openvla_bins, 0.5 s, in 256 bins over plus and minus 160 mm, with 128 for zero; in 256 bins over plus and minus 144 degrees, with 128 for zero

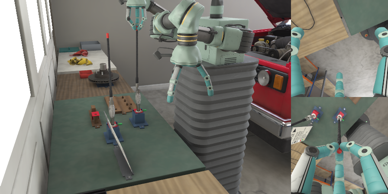R -41 -331 1204, 0 93 36, 90 -16 41, 4, tips 0 -10 146, 8 4 146, -9 5 146. L 126 -19 820, 1 94 35, -36 -33 87, 142, tips 0 82 147, 71 -41 147, -71 -41 147. Base. Camera 617, 0 -94 -35

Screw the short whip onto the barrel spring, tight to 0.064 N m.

131 130 127 128 128 128 24 128 128 128 128 128 128 128 128 128 128 128 128 128 128 128 255 128 128 128 128 128 128 128 128 128 128 128 128
